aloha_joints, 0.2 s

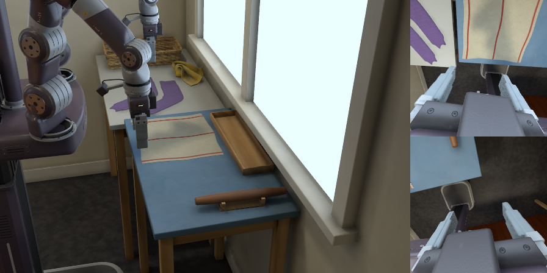R joints 32 4 -1 130 0 47 -32, 293 -339 328, 0 0 -100, 0 -100 0, 91. L joints 14 9 14 105 0 52 -19, 401 275 319, 0 0 -100, -9 -100 0, 88. Torso joints 811. Base. Camera 199 -1507 989, 20 84 -50, 98 -22 1
[0.248, 0.161, 0.243, 1.837, 0.000, 0.904, -0.333, 0.94, 0.566, 0.077, -0.025, 2.261, -0.005, 0.828, -0.562, 0.97, 0.811, 0.000, 0.000, 0.000]

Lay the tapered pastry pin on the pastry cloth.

[0.262, 0.166, 0.281, 1.871, -0.001, 0.824, -0.508, 0.91, 0.474, 0.193, 0.006, 2.181, 0.007, 0.750, -0.479, 0.97, 0.811, 0.000, 0.000, 0.000]
